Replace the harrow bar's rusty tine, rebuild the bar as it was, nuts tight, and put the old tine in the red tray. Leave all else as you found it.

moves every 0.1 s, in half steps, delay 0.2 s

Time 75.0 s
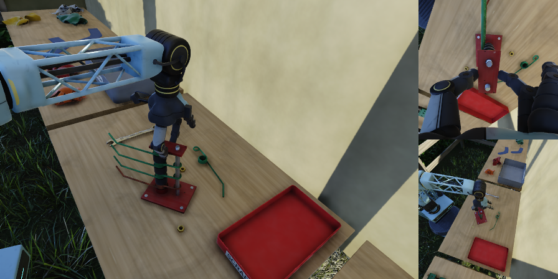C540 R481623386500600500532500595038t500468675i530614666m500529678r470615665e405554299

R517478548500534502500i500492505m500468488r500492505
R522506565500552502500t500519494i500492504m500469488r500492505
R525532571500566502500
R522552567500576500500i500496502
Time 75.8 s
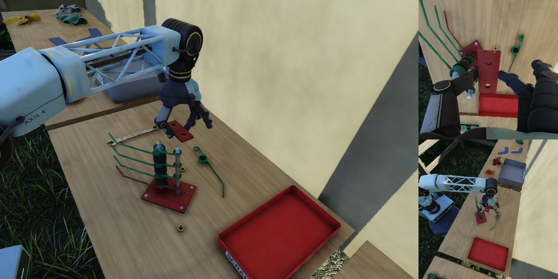C540 R487624405499600500583501555038t500468675i530598675m500529678r470600675e416562314

R500618502504576499500
R497614496502572500500
R498610490502562500500i500499500r500497501e503504506
R496602487502546500500e505504503
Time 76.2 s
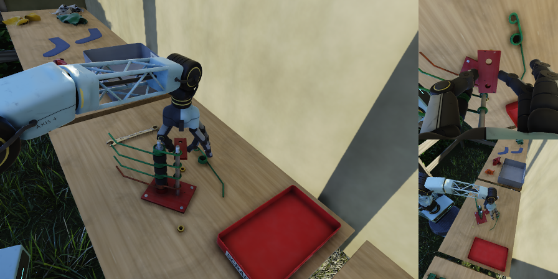C540 R488648408500600502600500501038t500468675i530596676m500529678r470598675e416563318

R494580481502526498500e502500500
R493558483502510498500
R496538489
R499524494500500500500
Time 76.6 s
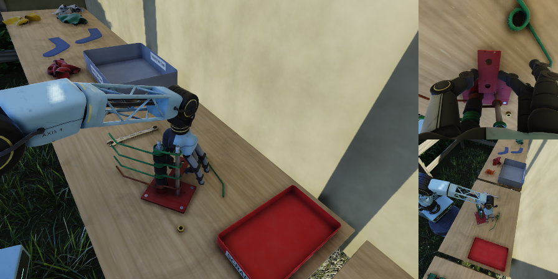C540 R488667406500600502595501468038t500468675i530594676m500529678r470595676e417564319

R498510498
hold
hold
hold
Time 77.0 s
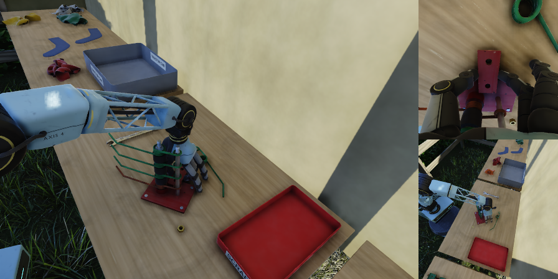C540 R487675404501600502594500466038t500468675i530594676m500529678r470595676e417565319

Rt500511497m500481494
Rt500502499m500497499
Rt500499500m500501500
hold
Rt500499500
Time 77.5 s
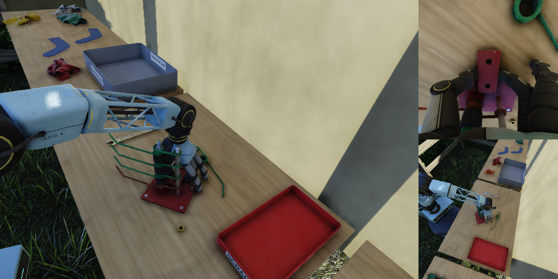C540 R487675404501600502594500466039t500468675i530594676m500530678r470595676e417565319

R500498500m500501500
Rt500496500m500503500
R500494500t500491500i500514493m500509500r500514493
R500474500i500517491m500508500r500517491
R498448500498496500500t500495500i500517490m500505500r500517490
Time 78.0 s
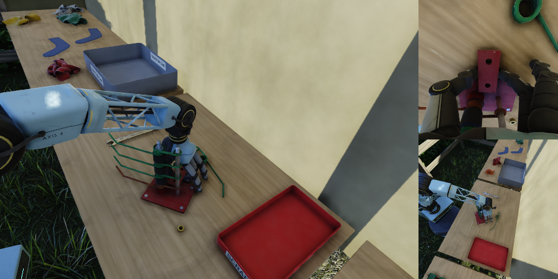C540 R487675404501600502594500466044t500465676i530594676m500532678r470595676e417564319

R491420506494482499500i500516489r500516489
R482404511489466496500i500514489r500514490
R469394520481446493500i500511492r500511492
R462388523474430490500i500506495
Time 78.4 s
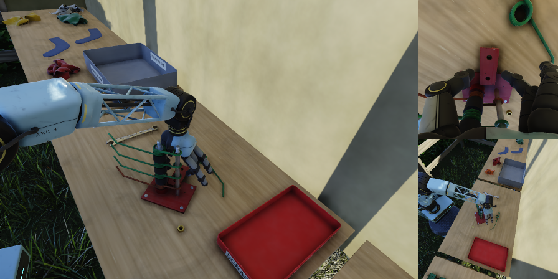C540 R486665404501600501596499471058t500458675i530613666m500539678r470613666e415563318

R456390524472420491500r500502498
R454392516472418489500i500501499
R451406499473418487500r500502498
R450420481474418482500r500504497
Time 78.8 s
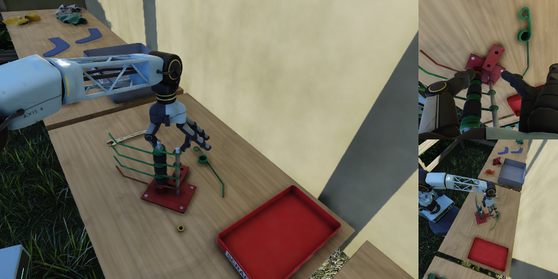C540 R479643409510599488598492517058t500459675i530624658m500539678r470623659e410561321

R450440460478424482500
R452460450481430483500r500502498
R459478440485438482500
R466490433489446484500
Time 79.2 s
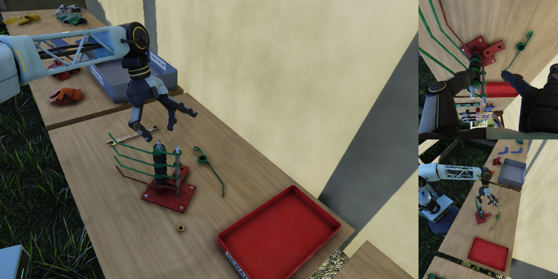C540 R470625406530594482571490570058t500459675i530625657m500539678r470624658e397555314

R489504439494460487500
R522518455497476492500
R544524474497488496500
R548522483
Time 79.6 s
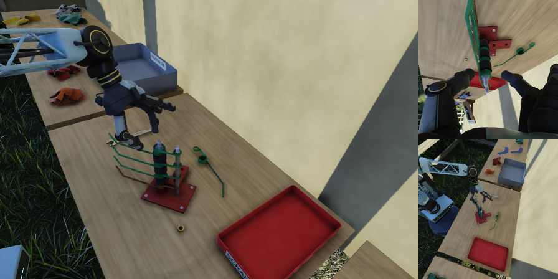C540 R463623393546588490538491592058t500458675i530625657m500539678r470625657e379548298

R533516492
hold
R504502499
hold
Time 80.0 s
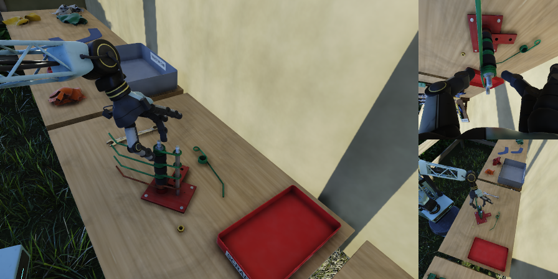C540 R472627389548587491532492594058t500458675i530625657m500539678r470625657e380548297

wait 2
Rt500501500m500498500
Rt500505500m500495500
Rt500508500m500491500
Rt500511500m500489500
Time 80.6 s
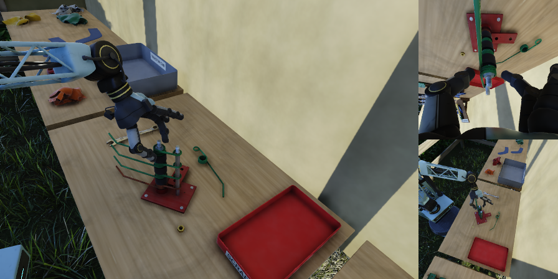C540 R472628389548587491533492594058t500459675i530625657m500539678r470625657e380548297

Rt500511500m500488500
Rt500511500m500494500
Rt500504499i500498502m500492498r500498502
Rt500511496i500493506m500479492r500494505
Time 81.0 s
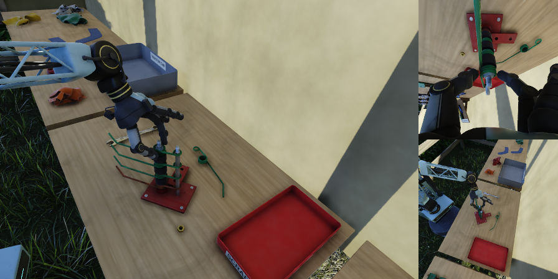C540 R472628389548587491533492594038t500468676i530625657m500529678r470625657e380548297

Rt500519492m500466485r500493506
Rt500521492i500492506m500466485r500492506
R500494500t500523492i500492506m500465485r500492506
R498472500i500492506r500492506
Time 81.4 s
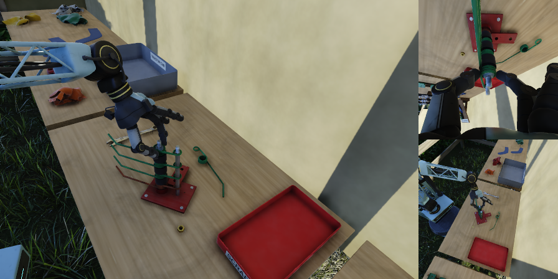C540 R472628389548587491533492594033t500471675i530621660m500526678r470621660e380548297

R498446500i500492505r500492505
R497420496i500492505r500492505
R498412490500502500500i500492505r500492505
R496428468500506500500i500492505r500492505
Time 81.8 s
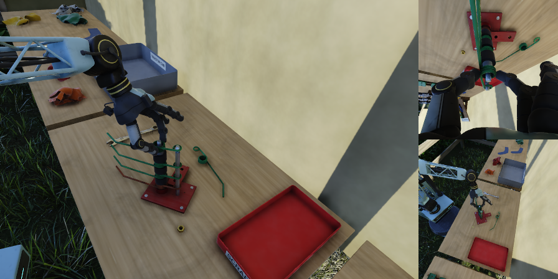C540 R472623389548587491533492594031t500471675i530611668m500526677r470611668e380548297

R492458445500512502500i500492505r500492505
R488490413500516502500
R483514395500520502500
R481534385500524502500
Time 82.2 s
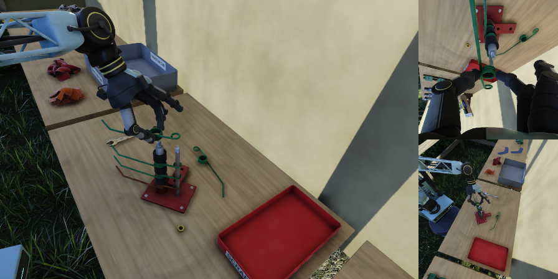C540 R471609383547587489537492593031t500471675i530601674m500526677r470601674e375547293

R482550389500526502500
R484568399500528502500
R486582411500528502500
R489596429501528504500
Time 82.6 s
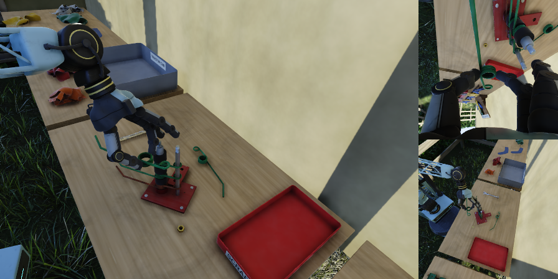C540 R468615360544588483551491586031t500471675i530598676m500526677r470598675e362546284

R491606441501526504500
R494616456500526502500
R496620464500524502500
R497620470500522502500
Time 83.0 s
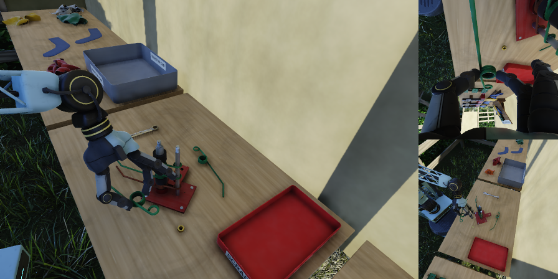C540 R465634344539589476567491574031t500471675i530598676m500526677r470598675e358546282

R495614472500520502500
R495604483500514502500
R498588490502508502500
R499564496
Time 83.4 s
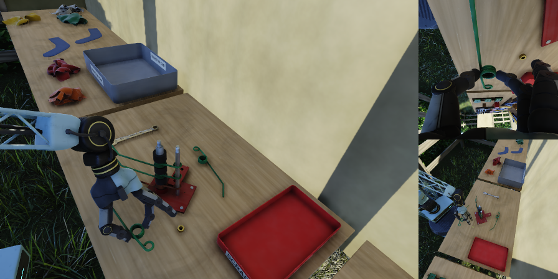C540 R464659337534589470578492562031t500471675i530598676m500526677r470598675e367546286

R500540498
R498518500
hold
hold
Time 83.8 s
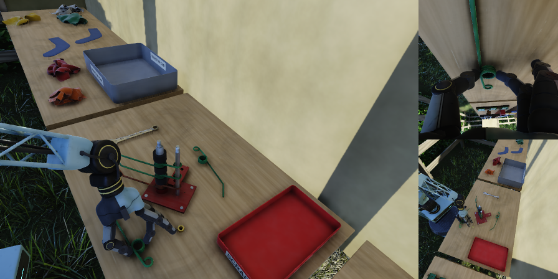C540 R464674336532590469580492559031t500471675i530598676m500526677r470598675e374546290

hold
Rt500511497m500481494
R500500500t500501500m500499500
Rt500499500m500501500
Rt500499500
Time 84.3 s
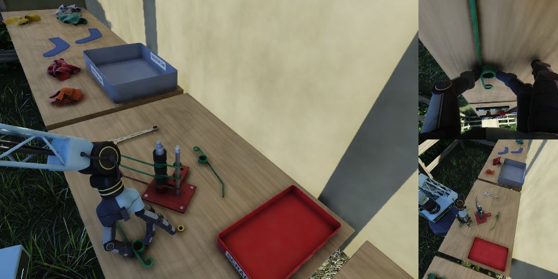C540 R464674336532590469580492559032t500471675i530598676m500526678r470598675e374546290

Rt500499500
Rt500498500m500499499
Rt500494500i500502499m500503499r500502499
R500496500t500488501i500514492m500509500r500514492
R498474502t500484500i500519488m500513500r500515491
R495446507t500488501i500517488m500509501r500513491
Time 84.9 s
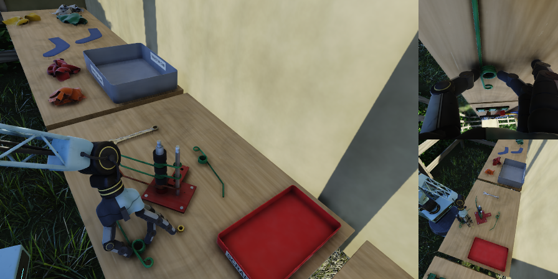C540 R464674336532590469580492559039t500469675i530599675m500530677r470599675e374546290

R493418516t500496500i500511491m500504500r500507495
R494400523i500509492r500513489
R495388531t500502500m500499500
R499382537498500500500i500508493r500510492
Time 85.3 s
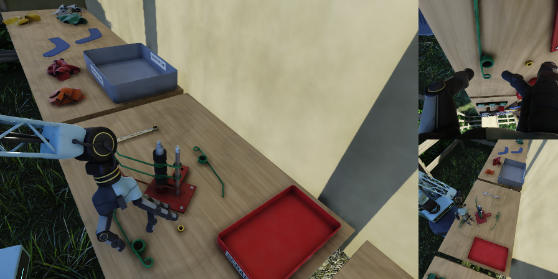C540 R463662338532590470580491559061t500456676i530614666m500540678r470612668e369546287

R499380541i500508494r500508493
R500382545498498500500i500507494r500505496
R498386555498494500500i500505496
R498396569498488498500i500503497
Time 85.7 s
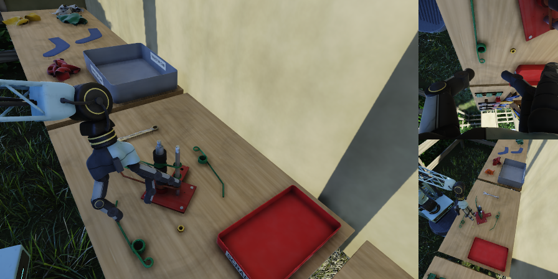C540 R462637346532590469580492559059t500458676i530620661m500539678r470624658e364546285

R498414588498480498500
R498436604498474498500i500502498
R497466616498466498500i500504496
R495496621497460496500
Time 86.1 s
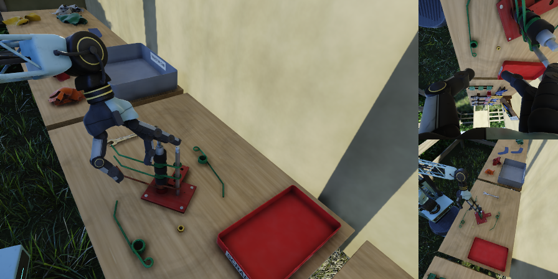C540 R462617362536589472573492568058t500458676i530621660m500539678r470624657e367546287

R496526613497454496500
R497548596499454496500i500503497
R500562559499460496500
R507568527500468498500i500503497
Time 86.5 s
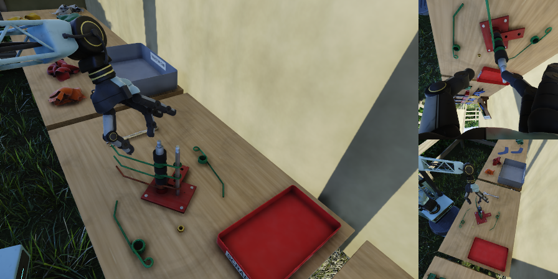C540 R461617385544588482551493586058t500458676i530622660m500539678r470624657e376547295

R529560503500480498500
R549550491502490500500
R553538490i500503497
R545526490
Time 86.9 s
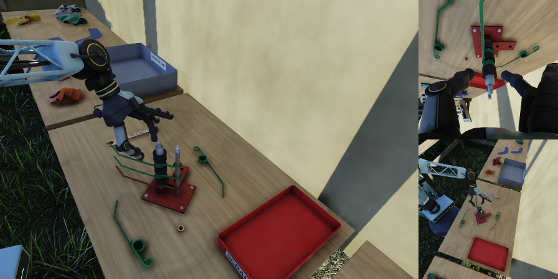C540 R465630390548587489534493594058t500458676i530621660m500539678r470624657e378548297

R528514495
Ri500503497
R500498500
Ri500503497
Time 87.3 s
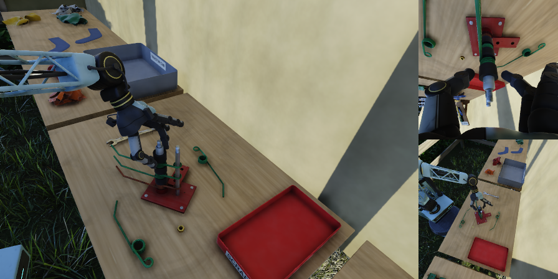C540 R473635389547588491533492594058t500458676i530620661m500539678r470624657e382548298

Ri500503497
Ri500503497
Rt500503500i500507494m500497500
Rt500507500m500493500
Rt500510500i500507494m500490500
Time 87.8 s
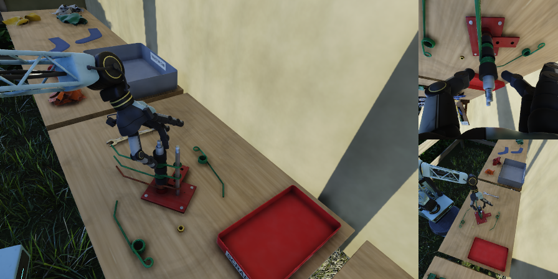C540 R473634389548587491533492594058t500458676i530617663m500539678r470624657e382548298

Rt500512500m500489500
Rt500503499m500496499
Rt500510498i500497502m500485496r500497503
Rt500517494i500494505m500472490r500493506
